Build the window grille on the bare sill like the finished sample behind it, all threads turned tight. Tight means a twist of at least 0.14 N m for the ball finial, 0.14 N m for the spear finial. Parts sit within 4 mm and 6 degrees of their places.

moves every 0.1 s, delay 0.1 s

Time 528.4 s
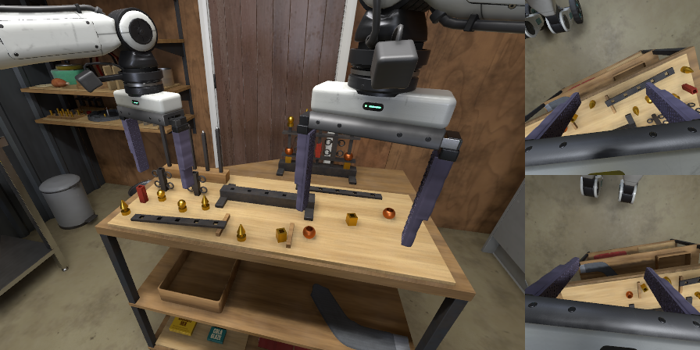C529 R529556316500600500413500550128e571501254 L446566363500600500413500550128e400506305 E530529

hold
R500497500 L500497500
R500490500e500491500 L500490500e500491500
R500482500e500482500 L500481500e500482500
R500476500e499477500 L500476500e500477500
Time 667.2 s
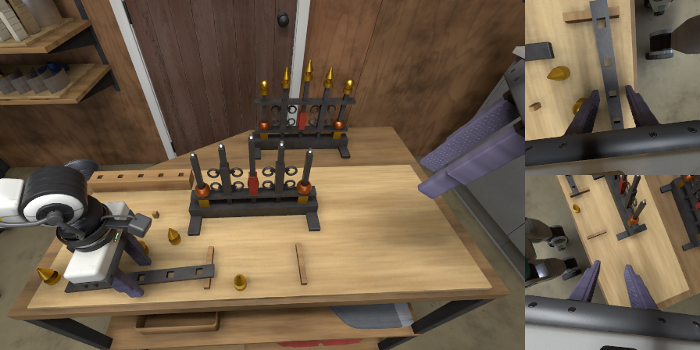C546 R557564310470594515546500589048e632524253 L436629299504600500509500400041e372539261 E497546

L500500500500500500469
hold
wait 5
L500484501
L501467501
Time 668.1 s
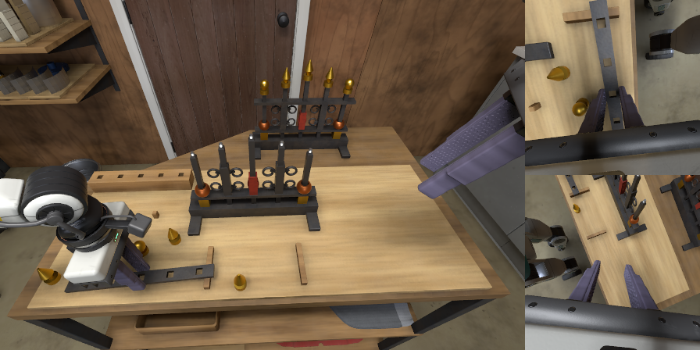C546 R557564310470594515546500589048e632524253 L436629299504600500509500400026e372539261 E497546

L502457502
L504454503e501482499
L511455509e506481508
L519457515e515479519
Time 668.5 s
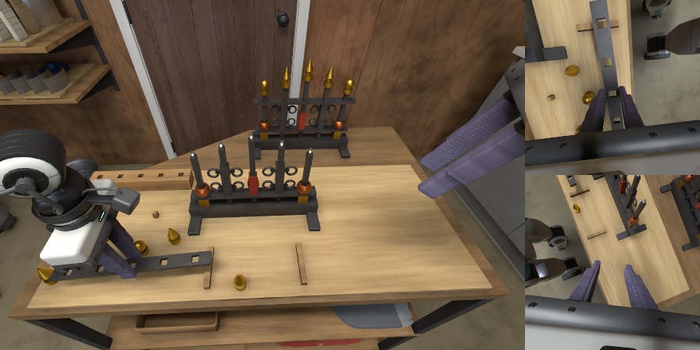C546 R557564310470594515546500589048e632524253 L437612300504600500509500400026e372532260 E497546

L528462521500501501500
L533466526
L535468528
L535468528501501500500
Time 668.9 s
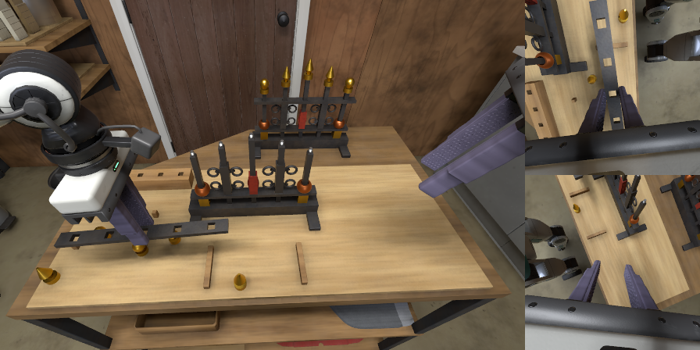C546 R557564310470594515546500589048e632523253 L450594310503600499508499400026e384522274 E497546

L536469528501501501500
L536469528501501501500
L536469528
L535469528501501500500
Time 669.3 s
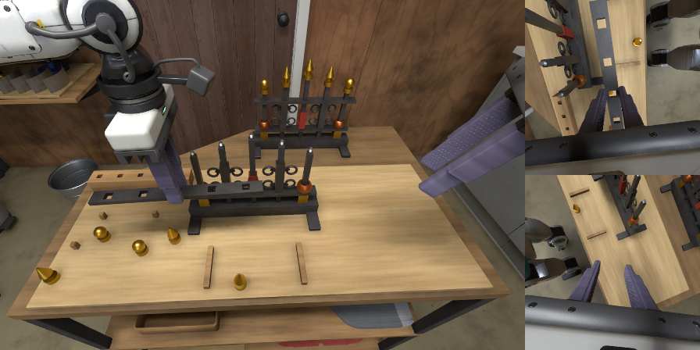C546 R557564310470594515546500589048e632523253 L465580322502600499507499400026e401515286 E497546

L535468528e544483515
L535468528501501501500e549483513
L535469529e552487511
L535471528e553490508
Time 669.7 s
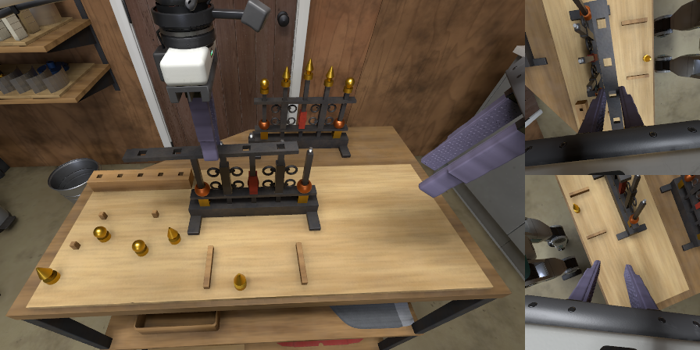C546 R557564310470594515546500589048e632523253 L479569333501600499505499400026e417510291 E497546

L530480525501500500500
L524492520501501501500
L514509512
L504519505
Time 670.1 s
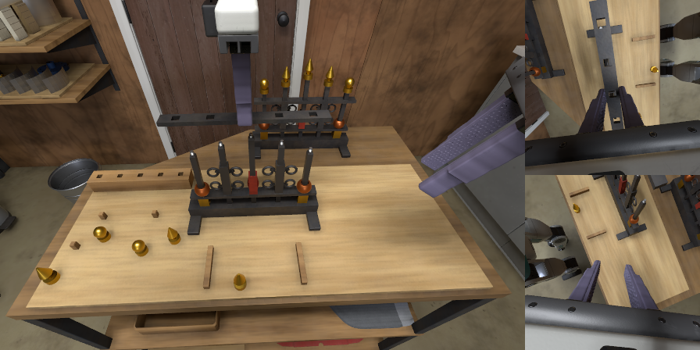C546 R557564310470594515546500589048e632523253 L493561344499600499504500400026e440509294 E497546

L499515501
hold
hold
hold
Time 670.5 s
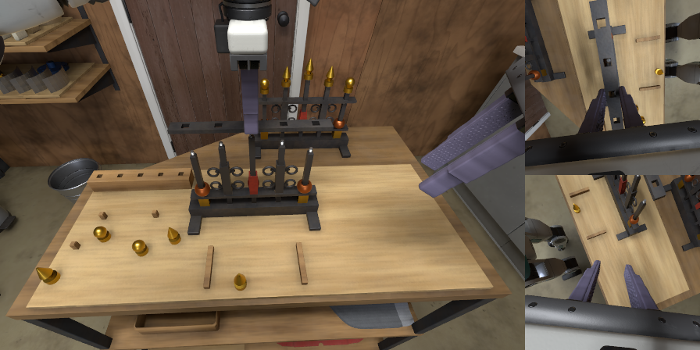C546 R557564310470594515546500589048e632523253 L493566344499600500504500400026e439511294 E497546

L499503500
L499507500
L499510500
L499510500
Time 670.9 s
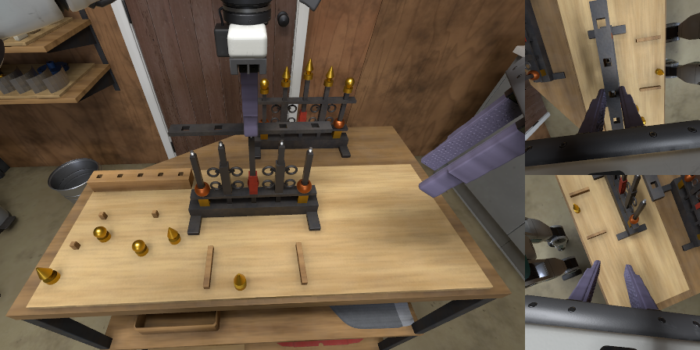C546 R557564310470594515546500589048e632523253 L493568344499600500504500400026e438512295 E497546

L500510500
L500511500
L500519499
L500527499
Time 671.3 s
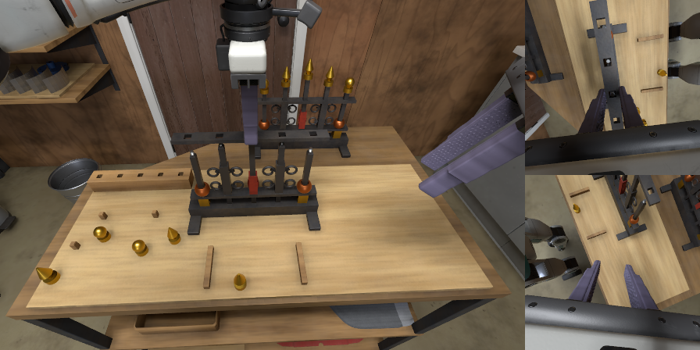C546 R557564310470594515546500589048e632523253 L493573345499600500504500400026e437514296 E497546

L500529500
L500526500
L500519500
L500511500
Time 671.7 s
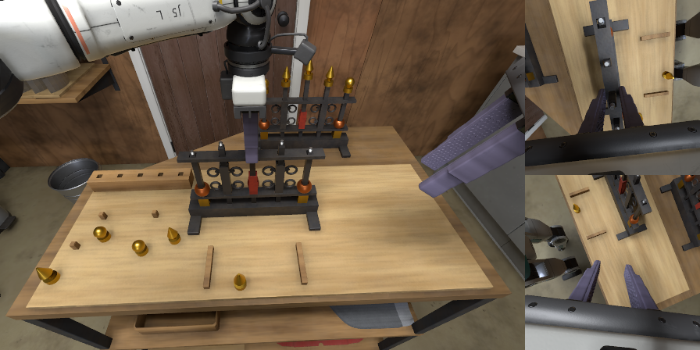C546 R557564310470594515546500589048e632523253 L493586344499600500504500400026e435520297 E497546

hold
hold
hold
hold
L500500500500499500512
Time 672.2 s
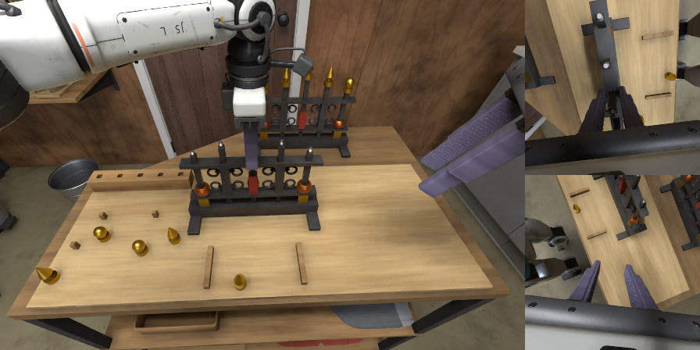C546 R557564310470594515546500589048e632523253 L493589345499600500504500400026e435521297 E497546

hold
L500500500500500500500
hold
hold
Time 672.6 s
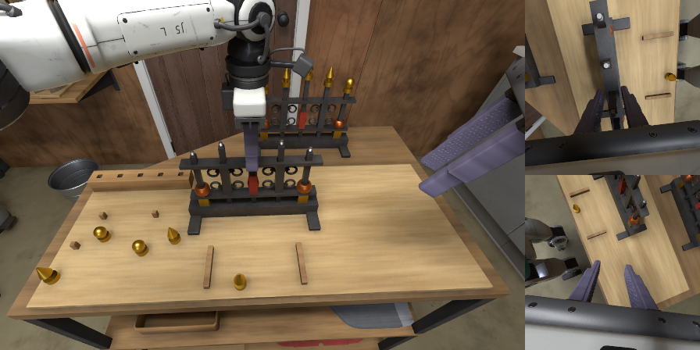C546 R557564310470594515546500589048e632523253 L493589345499600500505500400038e435521297 E497546

L500500499
L500497499
L500485500
L498472499500500500514
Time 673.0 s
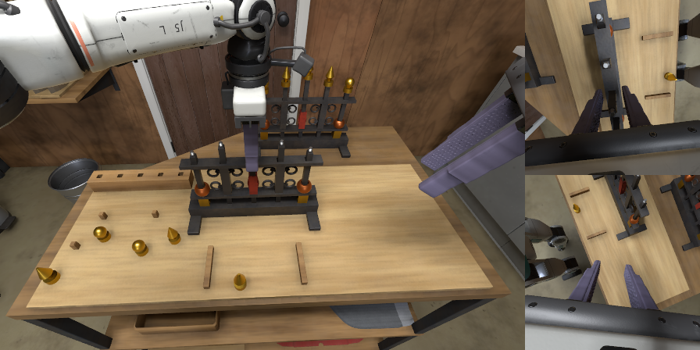C546 R557564310470594515546500589048e632523253 L493588344499600500505500400038e435521297 E497546

L490465495500499500500
L480464491500497500500
L470469486500496500500
L462476482499495500500e461483487
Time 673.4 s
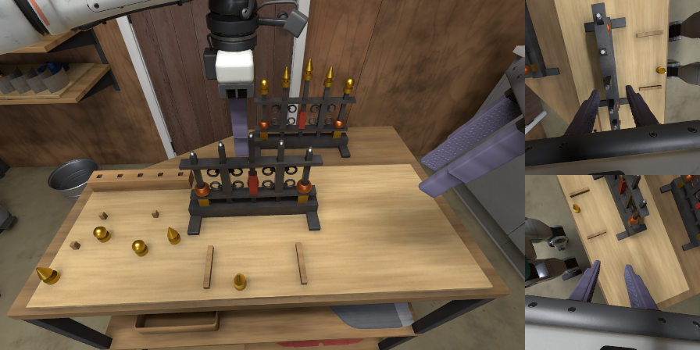C546 R557564310470594515546500589048e632524253 L487573342500600501508501400052e431514295 E497546

L457486479499495500500
L455495478499495500500
L456505478499495500500
L458515480499495500500
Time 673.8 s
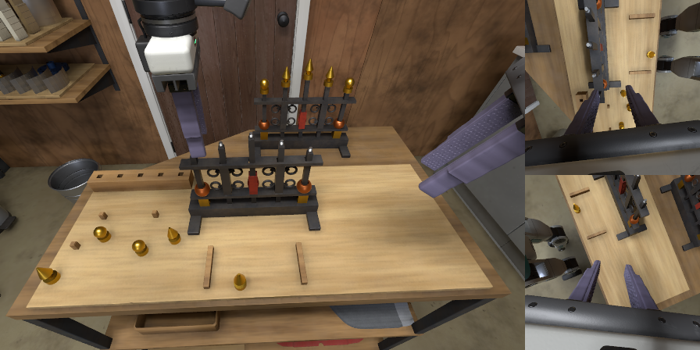C546 R557564310470594515546500589048e632524253 L469568333500600500515500401052e412510289 E497546

L465528483499495500500
L473538487499494500500
L479544490499494501500
L483547492500495501500
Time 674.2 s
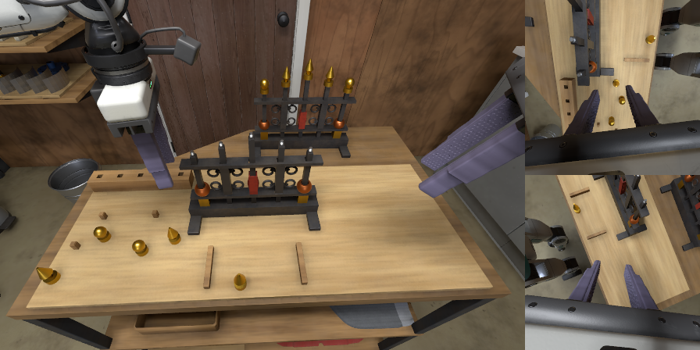C546 R557564310470594515546500589048e632524253 L455581326500600500523500403052e395515282 E497546

L485547493500496500500e486518494
L486546494500496500500e488516494
L490541495500497500500
L494535497500498500500
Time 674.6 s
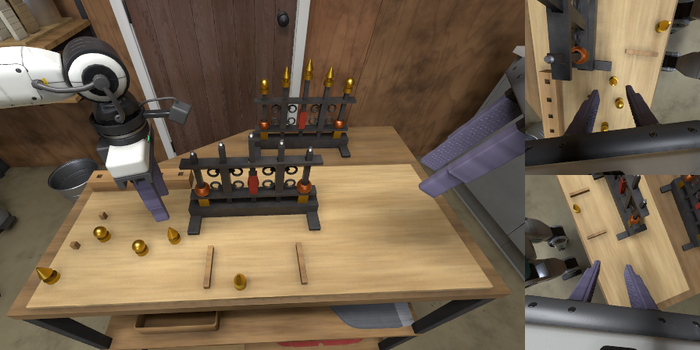C546 R557563310470594515546500589048e632523253 L448603323500600500530500405052e388525279 E497546

L498529499
L500524500
L500514500
hold
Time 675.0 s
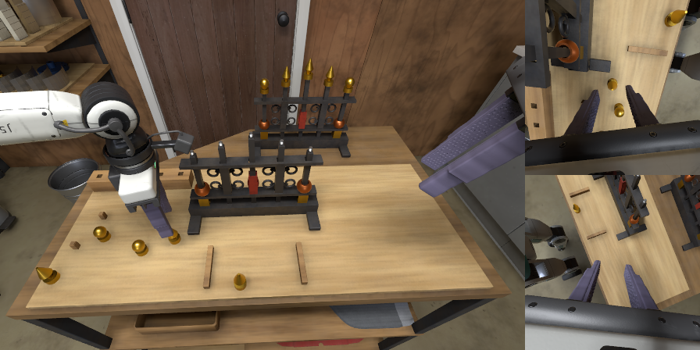C546 R557563310470594515546500589048e632523253 L447613322500600500531500405052e388529279 E497546

hold
hold
hold
L500514500
L500527500
